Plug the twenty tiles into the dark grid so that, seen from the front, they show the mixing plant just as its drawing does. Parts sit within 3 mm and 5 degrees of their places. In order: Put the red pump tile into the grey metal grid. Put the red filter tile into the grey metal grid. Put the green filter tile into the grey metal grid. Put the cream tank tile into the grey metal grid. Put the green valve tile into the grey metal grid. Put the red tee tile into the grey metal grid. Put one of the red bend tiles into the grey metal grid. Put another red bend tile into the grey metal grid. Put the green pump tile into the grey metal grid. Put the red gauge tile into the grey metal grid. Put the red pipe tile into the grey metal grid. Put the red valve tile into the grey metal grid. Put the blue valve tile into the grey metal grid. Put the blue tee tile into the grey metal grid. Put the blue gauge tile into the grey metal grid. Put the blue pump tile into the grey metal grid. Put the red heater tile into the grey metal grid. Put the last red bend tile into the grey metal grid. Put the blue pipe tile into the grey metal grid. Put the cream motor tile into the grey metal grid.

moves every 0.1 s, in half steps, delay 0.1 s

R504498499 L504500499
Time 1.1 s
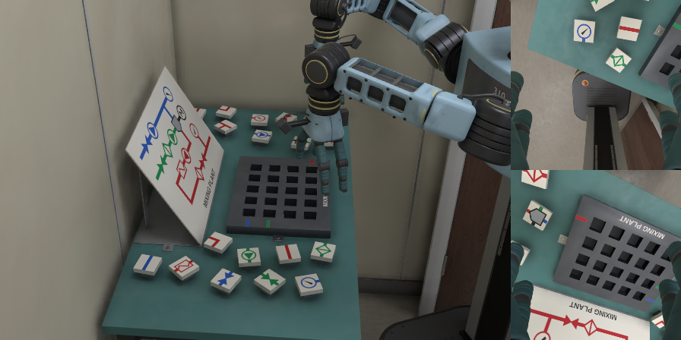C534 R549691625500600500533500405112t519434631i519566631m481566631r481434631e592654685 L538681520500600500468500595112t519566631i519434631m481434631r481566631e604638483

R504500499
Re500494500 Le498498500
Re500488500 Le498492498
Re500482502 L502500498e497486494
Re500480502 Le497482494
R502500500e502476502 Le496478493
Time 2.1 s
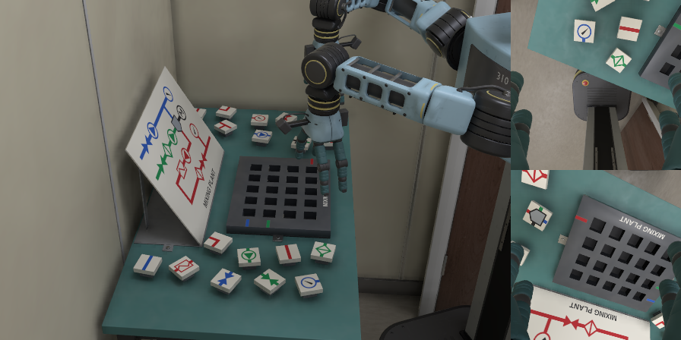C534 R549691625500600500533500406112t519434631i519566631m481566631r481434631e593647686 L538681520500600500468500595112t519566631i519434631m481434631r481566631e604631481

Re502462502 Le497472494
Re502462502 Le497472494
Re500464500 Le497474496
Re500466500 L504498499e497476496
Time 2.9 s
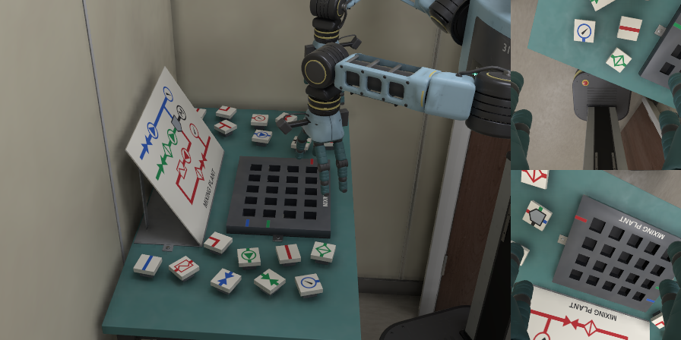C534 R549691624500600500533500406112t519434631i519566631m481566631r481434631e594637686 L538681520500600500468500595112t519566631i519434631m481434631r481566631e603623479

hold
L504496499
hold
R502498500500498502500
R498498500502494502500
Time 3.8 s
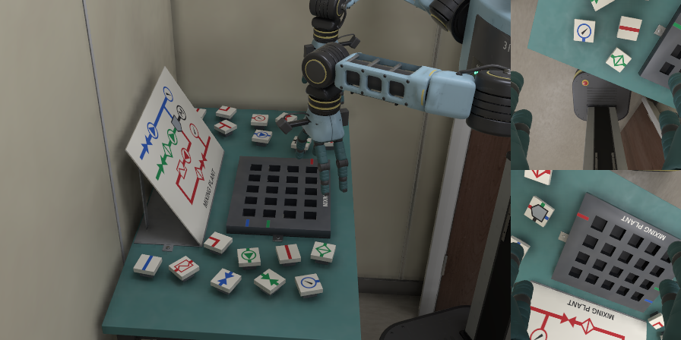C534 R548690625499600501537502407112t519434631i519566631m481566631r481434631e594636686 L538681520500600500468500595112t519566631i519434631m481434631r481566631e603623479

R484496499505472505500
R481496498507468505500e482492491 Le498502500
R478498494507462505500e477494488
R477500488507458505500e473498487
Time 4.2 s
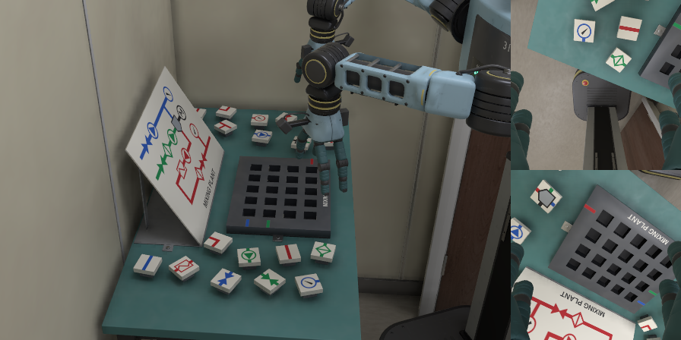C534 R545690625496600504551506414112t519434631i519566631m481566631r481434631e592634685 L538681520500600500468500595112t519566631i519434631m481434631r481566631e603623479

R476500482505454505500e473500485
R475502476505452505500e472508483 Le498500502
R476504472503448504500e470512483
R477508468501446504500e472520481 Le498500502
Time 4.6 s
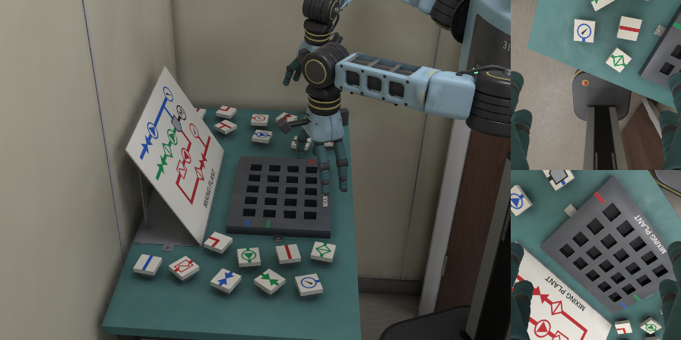C534 R540690623493600507572510431112t519434631i519566631m481566631r481434631e587635682 L538681520500600500468500595112t519566631i519434631m481434631r481566631e603623479

R479512463498444502500e472528481 Le498500502
R480516459496442503500e475534478
R482520459494442501500e478544480 Le498502502
R484522460492444502500e482548481
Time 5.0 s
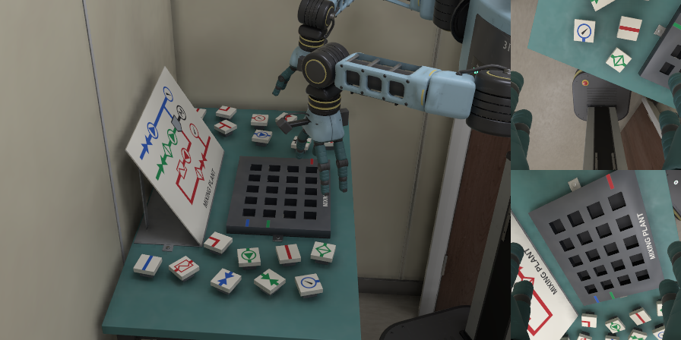C534 R535692617490599504590511459112t519434631i519566631m481566631r481434631e583639679 L538681520500600500468500595112t519566631i519434631m481434631r481566631e603623479

R487526466490446500500e491558485
R488530472488450500500e497564486
R489534484486454501500e508570490
R489538496486458501500e517570495
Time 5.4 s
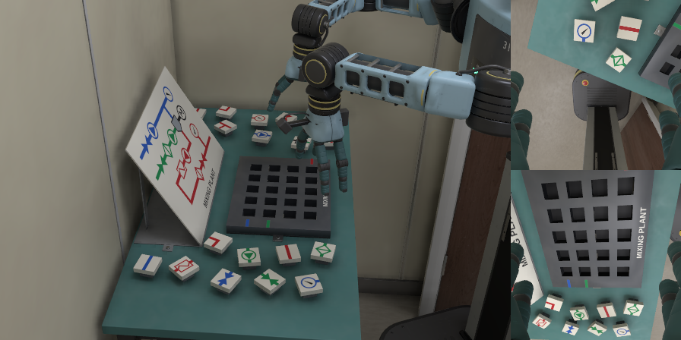C534 R532697610491599495599509490112t519434631i519566631m481566631r481434631e580648677 L538681520500600500468500595112t519566631i519434631m481434631r481566631e603623479

R490544510486462501500e528570499
R493548526488468500500e537568503
R496552544490474502500e548564507
R500554561492478502500e557560509
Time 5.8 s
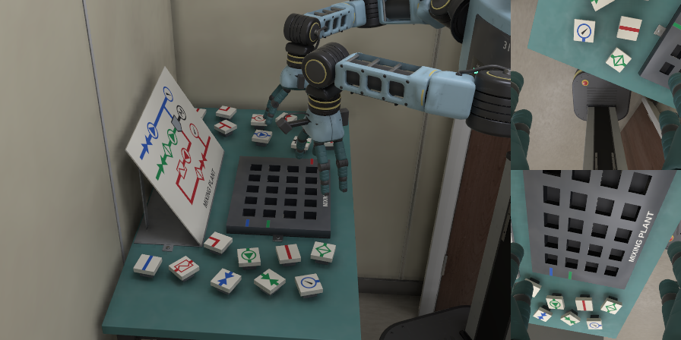C534 R530704611493599484599509514112t519434631i519566631m481566631r481434631e585659676 L538681520500600500468500595112t519566631i519434631m481434631r481566631e603623479

R505556578494482501500e563552512
R511558596498486500500e568546513
R517558609502490502500e572536514
R525556619506494501500e574526516
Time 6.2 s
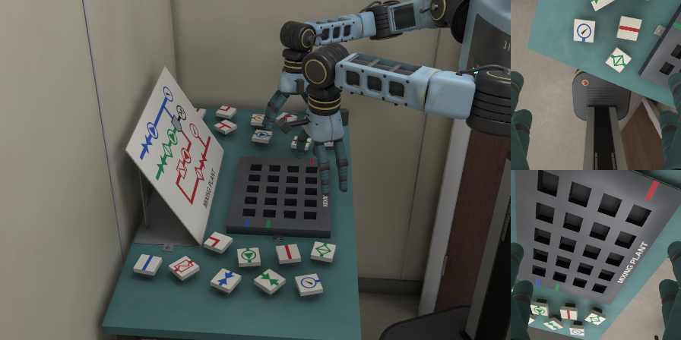C534 R530714623495598479596510525112t519434631i519566631m481566631r481434631e595669678 L538681520500600500468500595112t519566631i519434631m481434631r481566631e603623479

R533550626510494500500e573516518
R540544631514496499500e569506517
R544536632516496499500e565498518
R547528627518498497500
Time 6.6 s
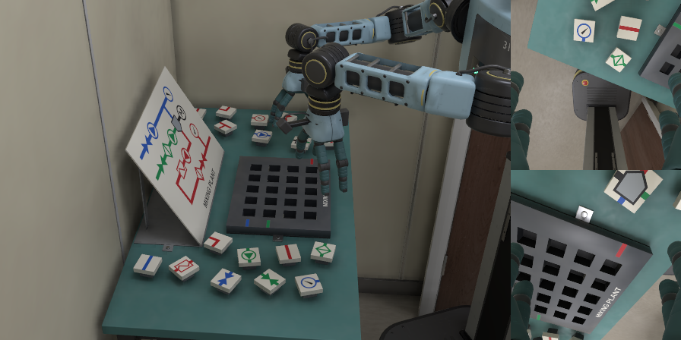C534 R535723645496598482595509529112t519434631i519566631m481566631r481434631e609672681 L538681521500600500468500595112t519566631i519434631m481434631r481566631e603623479

R548520621518498497500
R546512611518498497500
R544506599516498497500e541480512
R541502586516498497500e533478512
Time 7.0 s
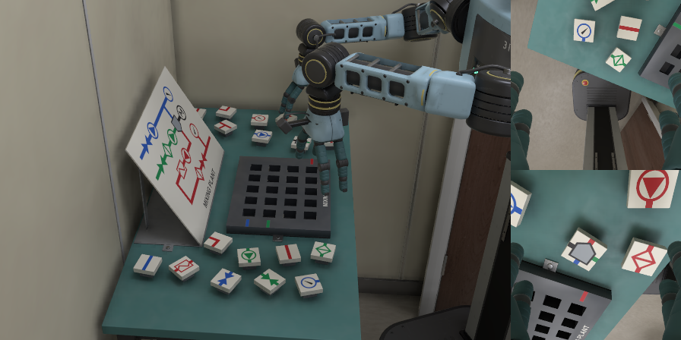C534 R543728669498600492595505531112t519434631i519566631m481566631r481434631e622671684 L538681521500600500468500595112t519566631i519434631m481434631r481566631e603623479

R536498570513498495500e527480511
R529496553511498496500e518484509
R519496535
R512496518
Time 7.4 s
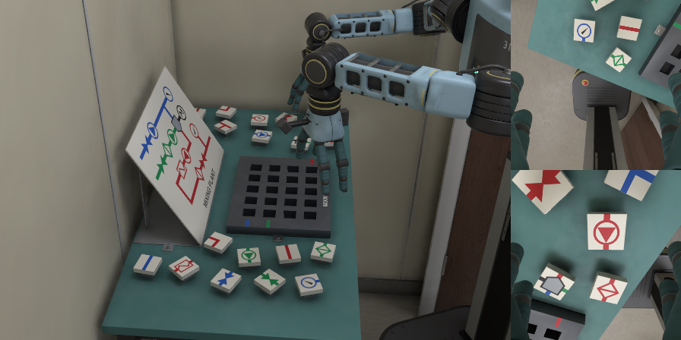C534 R549728680500600498595501533112t519434631i519566631m481566631r481434631e626668685 L539681520500600500468500595112t519566631i519434631m481434631r481566631e603623479

R507498507
hold
hold
hold
hold
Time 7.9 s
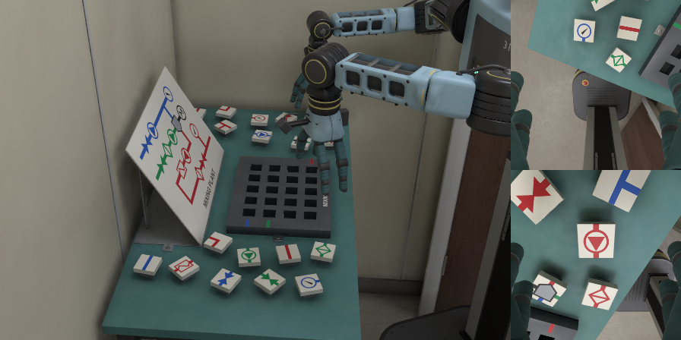C534 R550728683500600500594500533112t519434631i519566631m481566631r481434631e627668686 L538681520500600500468500595112t519566631i519434631m481434631r481566631e603623479

hold
R504496497
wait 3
R504506497t500504500i500496500m500496500r500504500 L505520505500494500500t500495500i500505500m500505500r500495500
R504514497t500512500i500488500m500488500r500512500 L508544511500486500500t500488500i500512500m500512500r500488500
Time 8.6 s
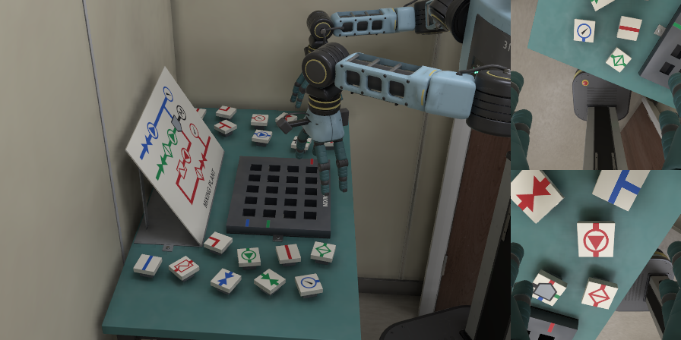C534 R550727683500600500594500533112t519434631i519566631m481566631r481434631e627668686 L538681520500600500468500595112t519566631i519434631m481434631r481566631e603623479

R504520497t500512500 L511576522500472500500t500488500i500512500m500512500r500488500
R502520498t500511500i500489500m500489500r500511500 L514602530500456502500t500489500i500511500m500511500r500489500
R502522500t500511500i500490500m500490500r500510500 L518626537500438502500t500489500i500511500m500511500r500489500
R502520500502502502500t500511500i500489500m500489500r500511500 L518640541500424502500t500489500i500511500m500511500r500489500
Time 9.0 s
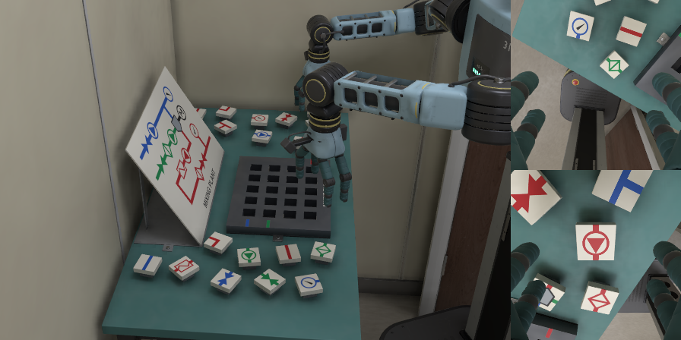C534 R550731683500600500594500533089t519448631i519553631m481553631r481447631e627668686 L540695525500600500451500587088t519552631i519447631m481447631r481553631e602627480

R504522497t500511500i500489500m500489500r500511500 L521648545500418502500t500489500i500511500m500511500r500489500
R504520497t500511500i500489500m500489500r500511500 L521648545500416502500t500489500i500511500m500511500r500489500
R504522497t500504500i500490500m500490500r500510500 L521642543500424502500t500496500i500510500m500510500r500490500
R504520497t500504500i500496500m500496500r500504500 L518630539500436502500t500496500i500504500m500504500r500496500
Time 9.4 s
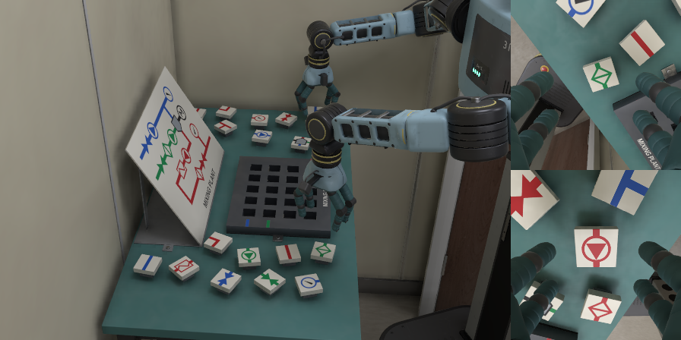C534 R550735682500600501595500532063t519462631i519541632m481541632r481459632e627669685 L543720532500600499416501554062t519538631i519460631m481460631r481540631e598638485

R504520497t500503500i500496500m500496500r500504500 L514606532500454502500t500499500i500500499m500500499r500500499e490554543
R504520497t500505499i500495499m500495499r500505499 L512578522502470502500t500494499i500506499m500506499r500494499
R504514499500502500500t500501500i500498500m500498500r500502500 L509546513500484502500t500499500i500501500m500501500r500499500
Rt500506499i500491499m500491499r500509499 L505520503500492502500t500493499i500511499m500511499r500489499
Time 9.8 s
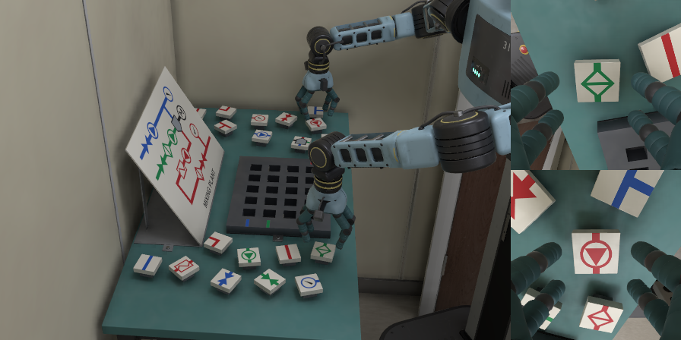C534 R551739682500600501595500532053t519466631i519535631m481535631r481465631e626670685 L545738538501600500405501530054t519534631i519464631m481464631r481536631e597648492

Rt500499500i500501500m500501500r500499500 Lt500501500i500499500m500499500r500500501
Ri500501500m500501500r500499500 Li500499500m500499500r500501500
L502498500
hold
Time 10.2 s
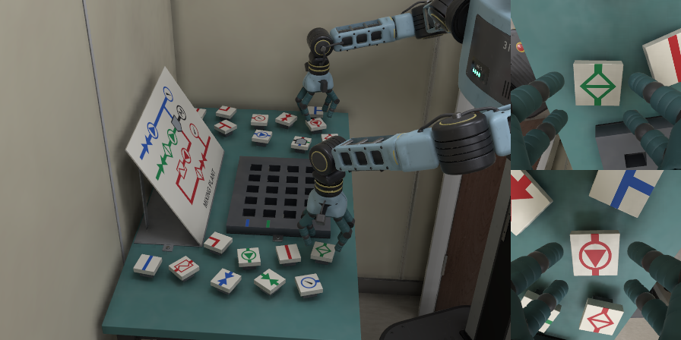C534 R551740682500600501595500531052t519466631i519534631m481534631r481466631e626670685 L545740538500600500404500527051t519534631i519466631m481466631r481534631e597650493

hold
hold
L504498499
hold
L504498497
L504498497
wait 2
R502510498
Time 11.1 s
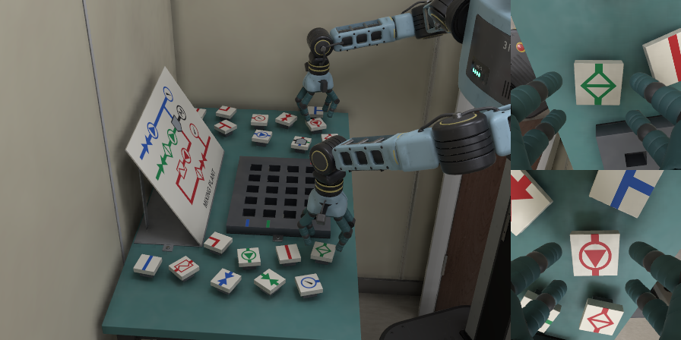C534 R551740682500600501595500531053t519465631i519534631m481534631r481466631e626670685 L545739538500600500404500528053t519535631i519465631m481465631r481535631e597649492

R501524496
R501534496
R502534498
R502528498
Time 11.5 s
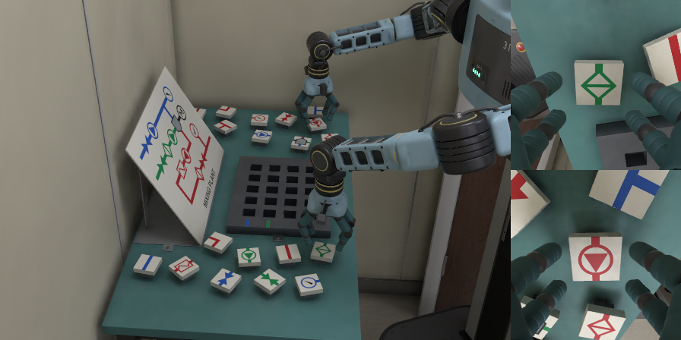C534 R551743682500600500595500531053t519465631i519534631m481534631r481466631e625670684 L545739538500600500404500528053t519535631i519465631m481465631r481535631e597649492

R502520500
hold
R504504499
hold
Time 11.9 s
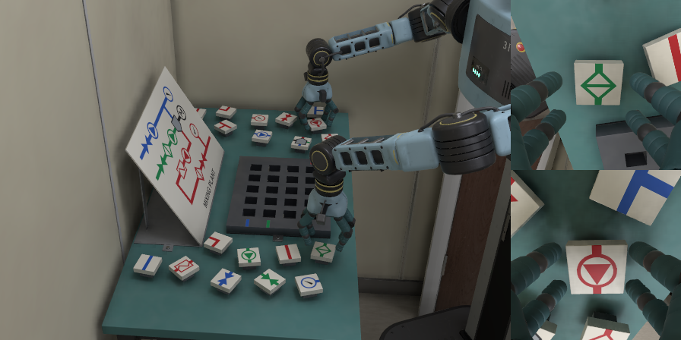C534 R550747682500600501595500531053t519465631i519534631m481534631r481466631e624671684 L545739538500600500404500528053t519535631i519465631m481465631r481535631e597649492

hold
hold
Rt500505500i500495500m500495500r500505500
R502496498
R501478496t500505500i500495500m500495500r500505500
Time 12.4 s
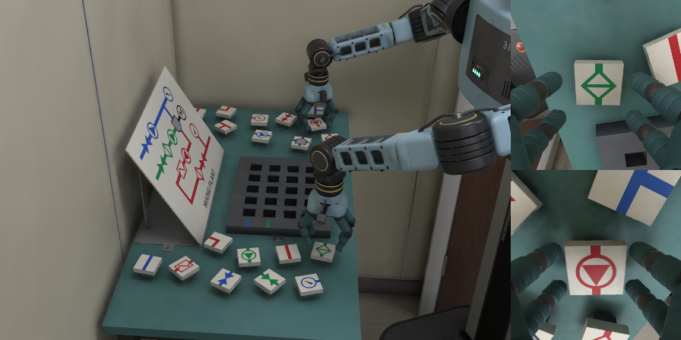C534 R551748682500600501595500531049t519467631i519533631m481533631r481467631e625672684 L545739538500600500404500528053t519535631i519465631m481465631r481535631e597649492

R500458488t500502500i500495500m500495500r500505500
R492442461500502500500t500504500i500494499m500494499r500506499
R486438427500504500500t500510498i500484496m500484496r500516496
R476450397500508500500t500516496i500475493m500475493r500525493
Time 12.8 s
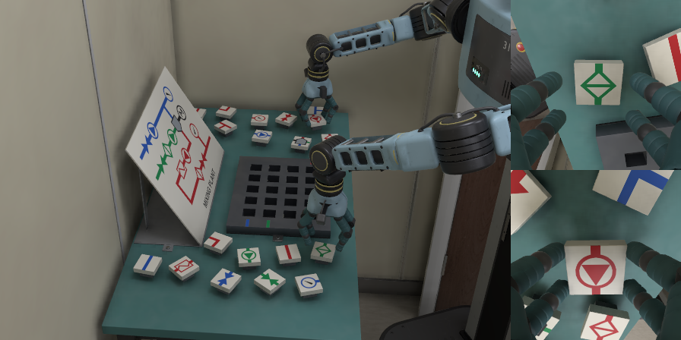C534 R550742680500600501595500531045t519469631i519531631m481531631r481469631e625670684 L545739538500600500404500528053t519535631i519465631m481465631r481535631e597649492

R472466377498512500500t500517495i500474492m500474492r500526492
R470482367498518500500i500475492m500475492
R469492363498520500500e428520477
R469496363498522500500t500515496e424532466
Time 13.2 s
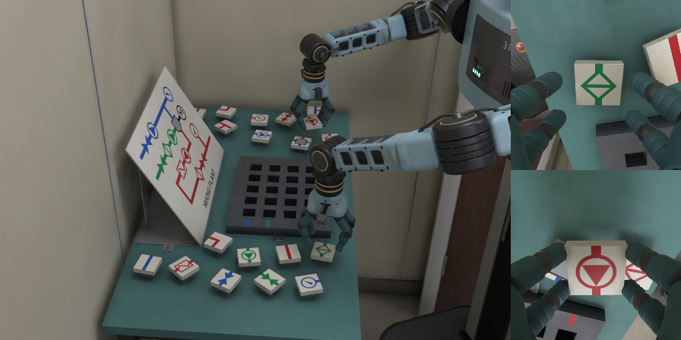C534 R545736660500600501597500525042t519471631i519530631m481530631r481471631e617670684 L545739538500600500404500528053t519535631i519465631m481465631r481535631e597649492

R469498363498522500500e425546451
R469498363498524500500e428556437
R469498361498524500500e432562422
R468496359498524502500e433562409
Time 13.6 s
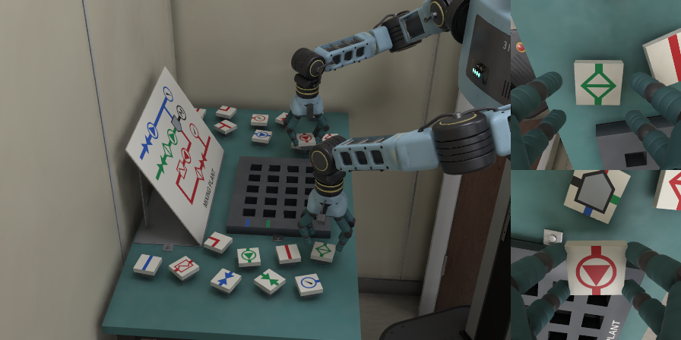C534 R539736638500600501599499511042t519471631i519530631m481530631r481471631e605677677 L545739538500600500404500528053t519535631i519465631m481465631r481535631e597649492

R469498361498522502500e434552403
R469498363498518502500e431532410
R471500373498516502500e434520415
R477502394e444508432
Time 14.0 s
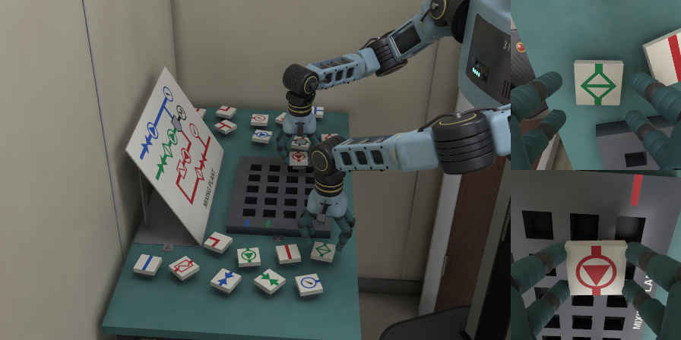C534 R533736614500600501600500498042t519471631i519530631m481530631r481471631e593686661 L545739538500600500404500528053t519535631i519465631m481465631r481535631e597649492

R484504420498508502500e457500449
R493504453498504500500e474496470
hold
R501498494
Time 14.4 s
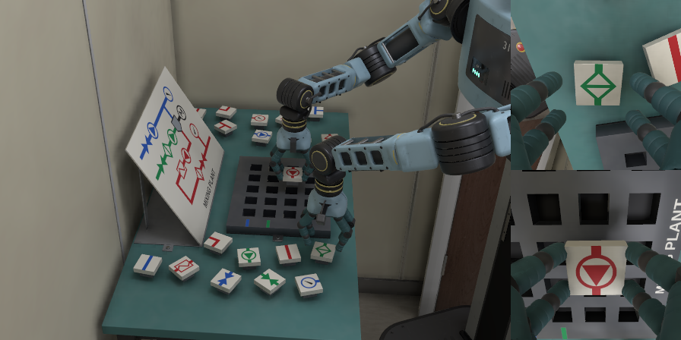C534 R530736599500600501600500492042t519471631i519530631m481530631r481471631e585687652 L545739538500600500404500528053t519535631i519465631m481465631r481535631e597649492

hold
R502498500
hold
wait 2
R502500502
